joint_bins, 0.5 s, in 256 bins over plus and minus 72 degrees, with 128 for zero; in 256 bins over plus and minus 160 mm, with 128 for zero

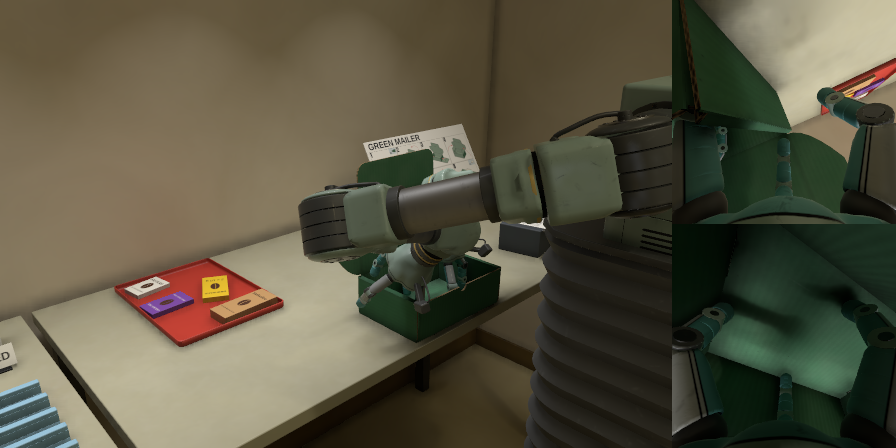R joints 65 14 -82 82 99 -108 13, 506 -32 795, 0 -1 -100, 3 100 -1, 128, tips 0 -68 147, 65 38 145, -61 39 145. L joints 73 35 -105 123 56 -106 47, 513 149 856, 67 8 -74, -9 100 2, 86, tips 0 50 147, 49 -21 146, -43 -25 146. Torso joints 381. Base. Camera -222 874 1367, 72 -61 -33, -65 -76 -3

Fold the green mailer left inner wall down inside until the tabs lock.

128 128 128 127 128 128 128 203 128 128 128 128 128 128 128 128 128 127 128 129 128 127 127 131 122 128 128 128 125 124 129 128 128 128 128 128 128 128
